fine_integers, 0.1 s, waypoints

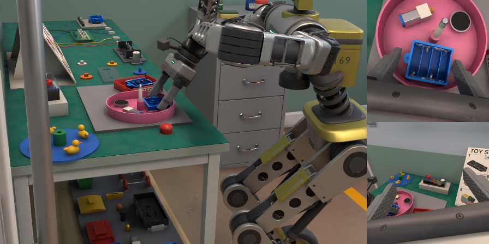R 420 -109 300, 77 64 -7, 63 -74 22, 110. L 442 157 37, 55 15 -82, 27 -96 0, 84. Base. Camera 458 1466 514, -6 -92 -38, -100 5 3
42039,-10946,29980,-18777,-9183,-18946,11000,44165,15684,3742,-29000,-3934,-8991,8449,0,0,0

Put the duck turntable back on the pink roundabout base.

42044,-10993,29993,-18774,-9183,-18949,11000,44249,15658,6681,-29073,-3830,-8987,8449,53,-8,-5
